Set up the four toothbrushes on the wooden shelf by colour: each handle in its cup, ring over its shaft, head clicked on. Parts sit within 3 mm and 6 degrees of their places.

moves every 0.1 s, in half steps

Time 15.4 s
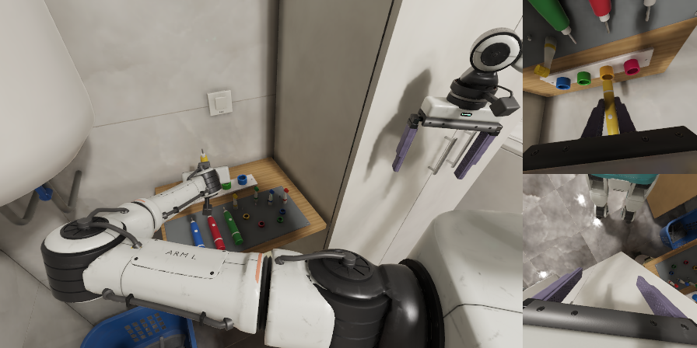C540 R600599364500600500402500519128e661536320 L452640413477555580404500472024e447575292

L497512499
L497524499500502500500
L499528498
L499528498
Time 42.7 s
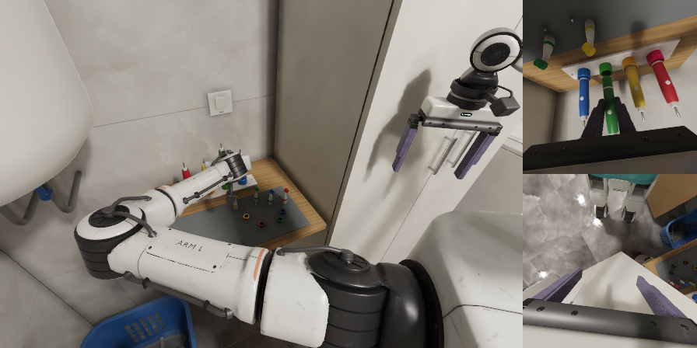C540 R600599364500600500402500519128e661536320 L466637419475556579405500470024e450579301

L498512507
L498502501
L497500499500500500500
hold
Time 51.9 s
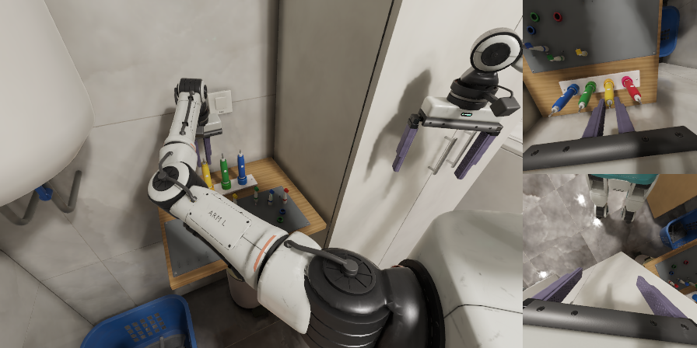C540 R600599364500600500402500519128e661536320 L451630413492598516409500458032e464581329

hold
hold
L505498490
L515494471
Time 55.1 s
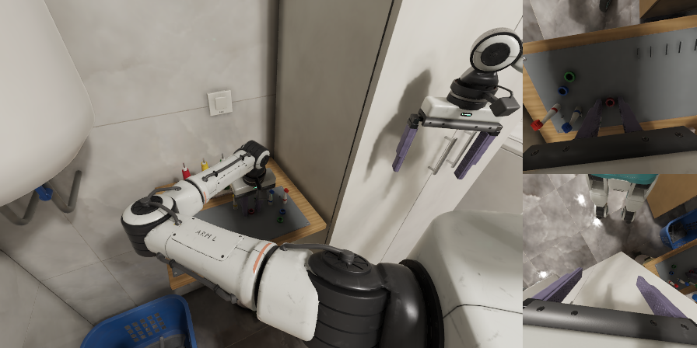C540 R600599364500600500402500519128e661536320 L492662389493599516409500458037e456588315

hold
L498500501500500500478
hold
hold
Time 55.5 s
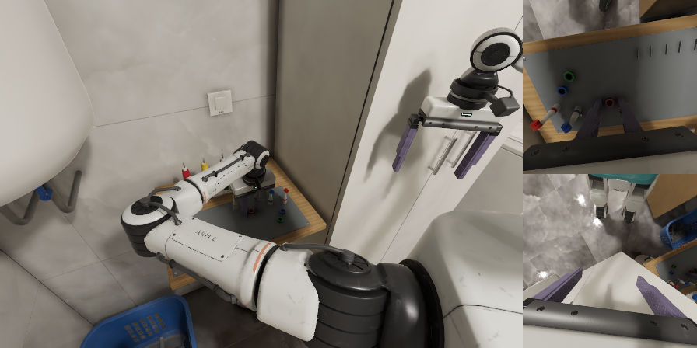C540 R600599364500600500402500519128e661536320 L491662389493598516409500458037e456588315

hold
hold
hold
L500486500
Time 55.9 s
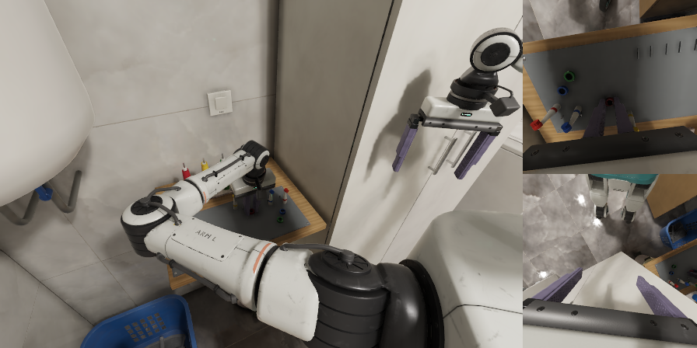C540 R600599364500600500402500519128e661536320 L491662389493598516409500458020e456588315

L500464500500500500492
L496438500
L488414502
L474402505
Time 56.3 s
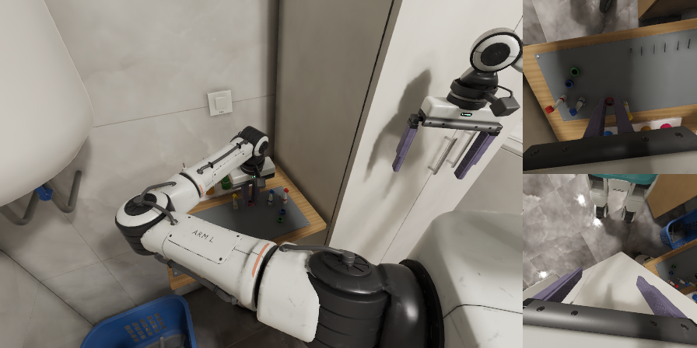C540 R600599364500600500402500519128e661536320 L490649389493598516409500458020e455585315

L460402509
L445410512
L429422516
L418436520
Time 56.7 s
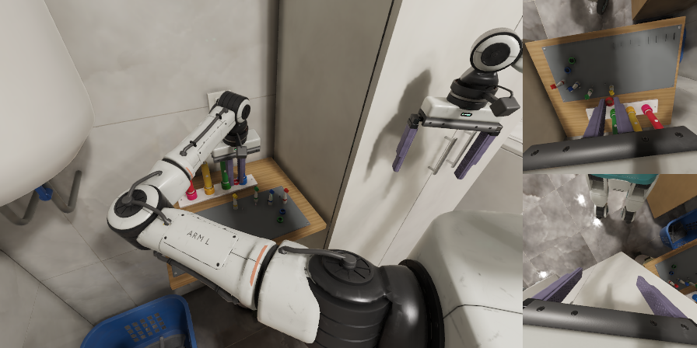C540 R600599364500600500402500519128e661536320 L478629392493599516409501458020e455581314

L409450524
L403462526e504488509
L398472530e508490514
L397484533e513490527
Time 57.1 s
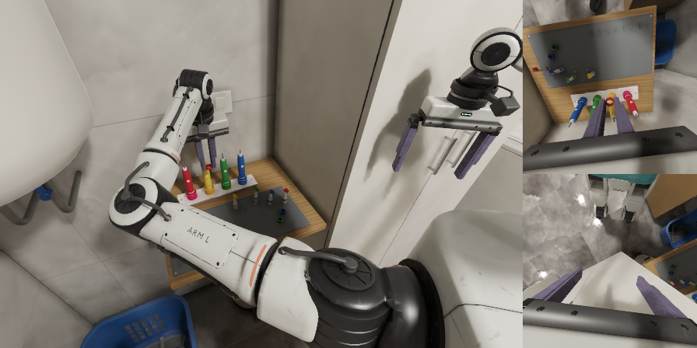C540 R600599364500600500402500519128e661536320 L457620397494599515409501458020e456579316

L398494536
L414502537
L440508533
L467508525
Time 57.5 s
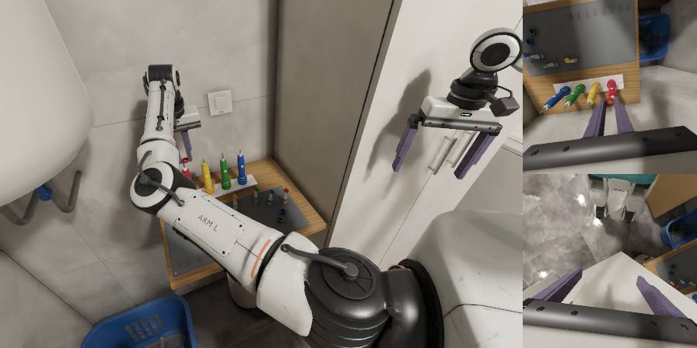C540 R600599364500600500402500519128e661536320 L439620404494599515409501458020e461577325

L486504514
L495502504
hold
hold
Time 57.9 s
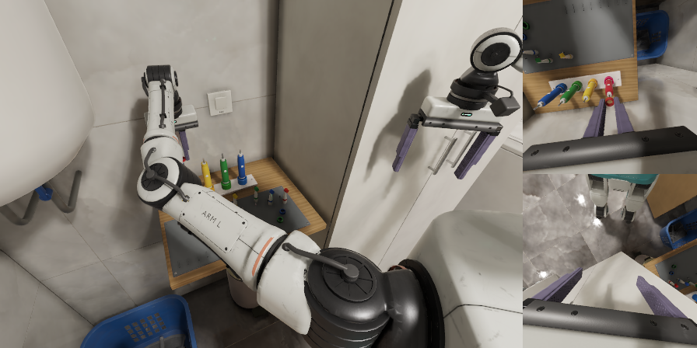C540 R600599364500600500402500519128e661536320 L437620406493598516409500458020e462577327

L500516500
L500532500
L500534500
L500530500
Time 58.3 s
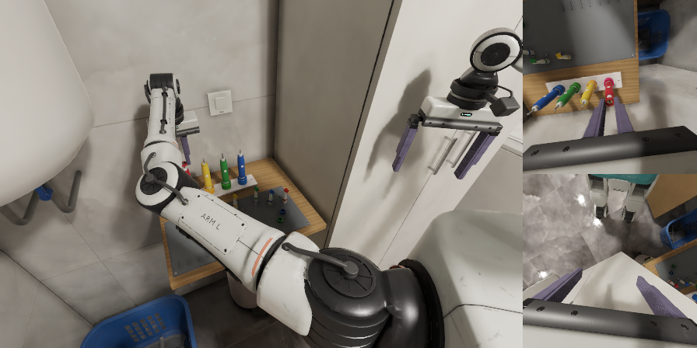C540 R600599364500600500402500519128e661536320 L437626406493599516409500458020e461579326

L500526500
L500522500
L500512500
L500504500
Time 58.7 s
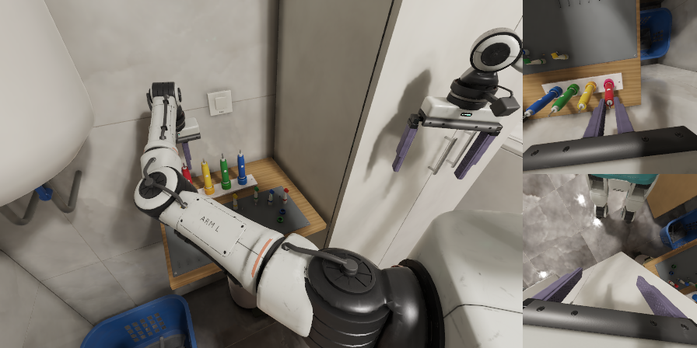C540 R600599364500600500402500519128e661536320 L437630406493598516409500458020e461580325

L500502500498500501500
hold
hold
L500502500500500500517
hold
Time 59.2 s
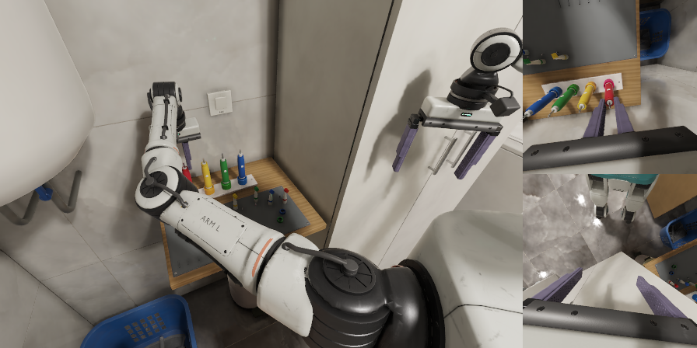C540 R600599364500600500402500519128e661536320 L437630406492599515409500458020e461580325

hold
hold
hold
hold
L501500497
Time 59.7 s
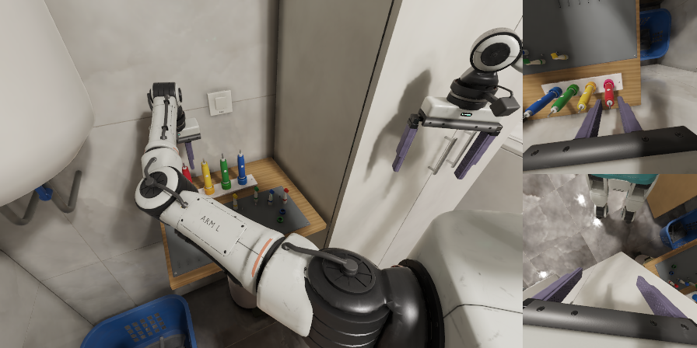C540 R600599364500600500402500519128e661536320 L437630406492599515409500458037e461581325

L510496481
L518492463
L531494456500502500500
L545502461500504500500
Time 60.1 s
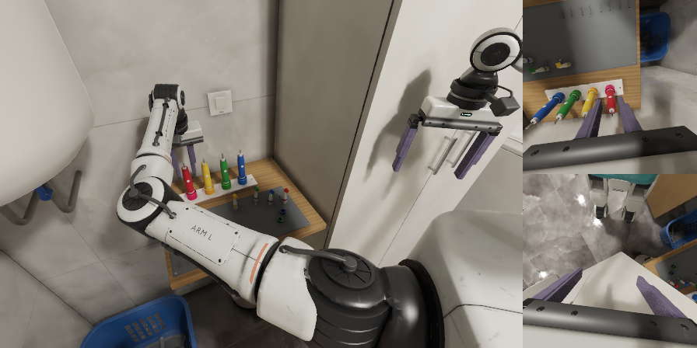C540 R600599364500600500402500519128e661536320 L441629399492598516409499458037e456581317

L567514468499506498500
L589526469499508498500
L599532469499510498500
L601534472499510498500
